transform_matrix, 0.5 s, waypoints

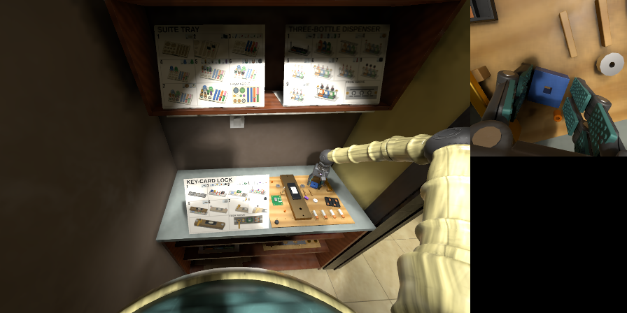R 779 -560 33, 0 0 -100, 58 82 0, 54. Base. Camera 135 -5 844, 76 -3 -65, -5 -100 0
matrix: -0.817 0.577 0.003 0.779 0.577 0.817 0.001 -0.560 -0.001 0.003 -1.000 0.033; gripper: 0.054
base: 0.000 0.000 0.000

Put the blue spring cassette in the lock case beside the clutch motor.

matrix: -0.825 0.566 0.002 0.780 0.566 0.825 0.003 -0.556 0.000 0.004 -1.000 0.054; gripper: 0.034
